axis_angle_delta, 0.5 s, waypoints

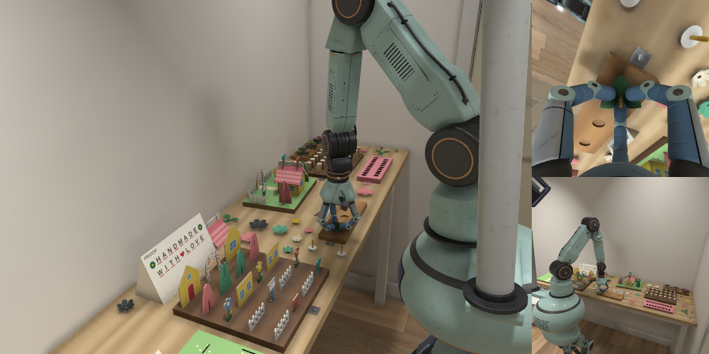R 281 -139 24, 1 0 -100, 100 1 1, 17, tips 0 -16 133, 14 8 133, -14 8 133. Base. Camera -28 827 616, 44 -81 -39, -89 -46 -5

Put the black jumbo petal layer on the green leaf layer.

position: 0.1 0.0 1.5; gripper: 1.8; thumb: 0.0 -0.1 -0.1; index: 0.1 0.0 0.0; middle: -0.1 0.0 0.0
